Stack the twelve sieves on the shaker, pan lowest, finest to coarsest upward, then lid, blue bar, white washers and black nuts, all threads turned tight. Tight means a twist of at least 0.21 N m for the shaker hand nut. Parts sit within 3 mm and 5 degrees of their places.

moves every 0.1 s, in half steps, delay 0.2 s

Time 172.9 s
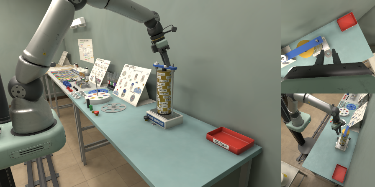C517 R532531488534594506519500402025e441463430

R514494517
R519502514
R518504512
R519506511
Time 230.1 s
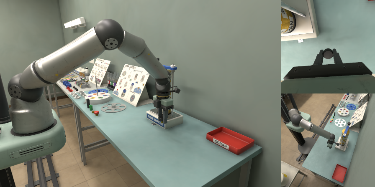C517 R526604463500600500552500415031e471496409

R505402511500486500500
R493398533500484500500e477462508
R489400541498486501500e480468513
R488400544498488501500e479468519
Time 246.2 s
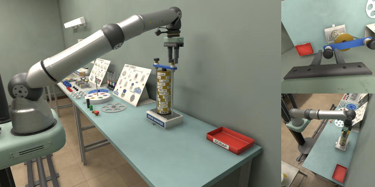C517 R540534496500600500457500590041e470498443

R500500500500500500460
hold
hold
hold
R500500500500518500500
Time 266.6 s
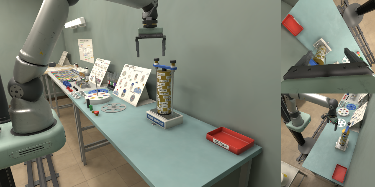C517 R509523476501600500400501497110e435459423

R500500500
hold
hold
hold
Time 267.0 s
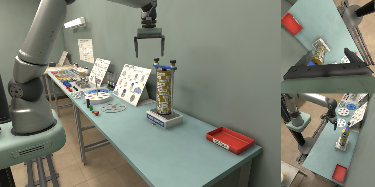C517 R508523476500600500400500496110e435459423

hold
hold
hold
hold
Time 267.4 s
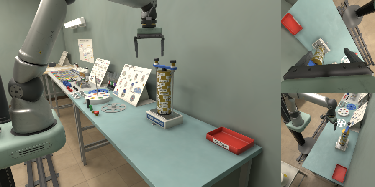C517 R509523476500600500400500496110e435459423

done
